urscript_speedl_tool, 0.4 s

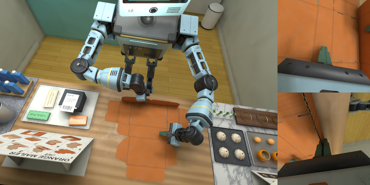R 113 846 432, 33 94 -2, 9 -1 100, 3. L 206 858 226, -53 81 25, 20 -16 97, 0. Base. Camera 898, 7 86 50, 100 -8 0

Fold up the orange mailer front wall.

speedl(in_tool([0.000, -0.010, 0.000, 0.00, 0.00, 0.00]), a=5) # right
rq_move(255) # right
speedl(in_tool([-0.043, -0.030, 0.029, -0.04, 0.02, 0.01]), a=5) # left
rq_move(254) # left
set_base([0.000, 0.000, 0.000])
